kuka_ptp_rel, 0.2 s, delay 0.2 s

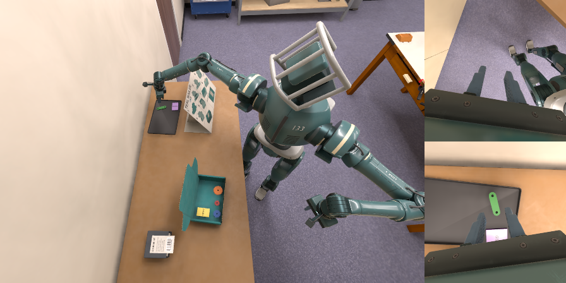R joints 96 101 -118 58 -85 55 -6, 227 -803 121, 13 -26 -96, -58 -80 14, 37. L joints 77 83 -69 136 -85 97 23, 302 308 256, 0 0 -100, -50 -87 0, 36. Torso joints 506. Base. Camera 638 69 1135, -34 -32 -88, -64 76 -3

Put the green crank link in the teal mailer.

R: PTP_REL {A1 -0.12, A2 -0.18, A3 -0.02, A4 -0.07, A5 0.06, A6 0.13, A7 0.26}
L: PTP_REL {A1 0.01, A2 -0.14, A3 0.00, A4 -0.06, A5 -0.01, A6 0.07, A7 0.08}
